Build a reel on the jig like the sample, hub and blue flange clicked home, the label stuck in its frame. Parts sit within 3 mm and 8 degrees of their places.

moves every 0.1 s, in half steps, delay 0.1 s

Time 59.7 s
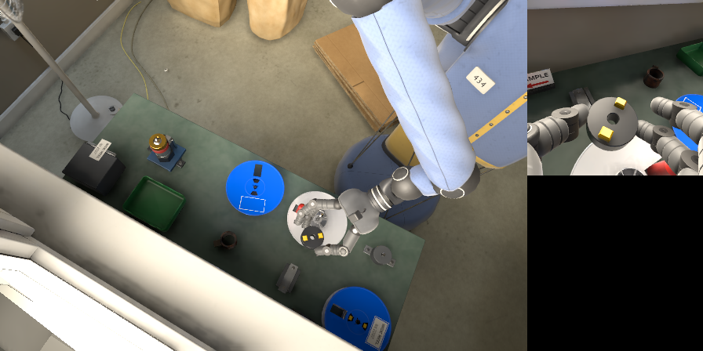C569 R539706289428561467450488586059t500460677i515550678m485532679e543572354

R530500546502560500500e621468426
R533498548502562500500e623466437
R532500546504558499500e613472451
R525504535504544499500e584486463
R515506520502526500500e549496475
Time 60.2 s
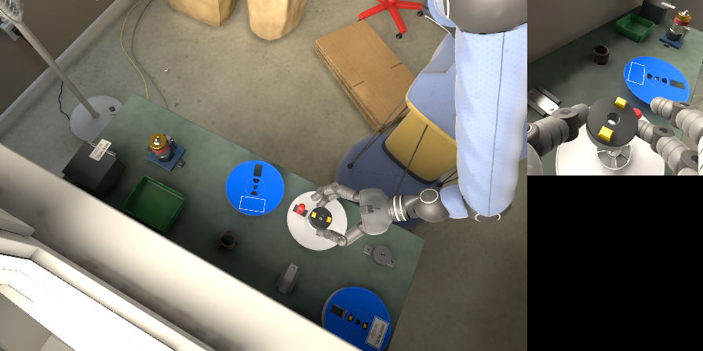C569 R547706303421561509501487599059t500460677i515550678m485532679e575562337

R507506509502512498500e521502487
hold
R502498502500502500500
hold
hold
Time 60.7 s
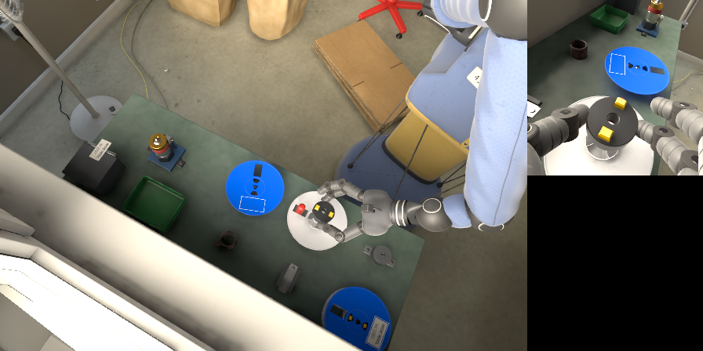C569 R548707306423561519513486598059t500460677i515550678m485532679e582561334

R502502498502500502500
R500508498503500504500
R500512498503500504500
R500514498501500504500
R502518500
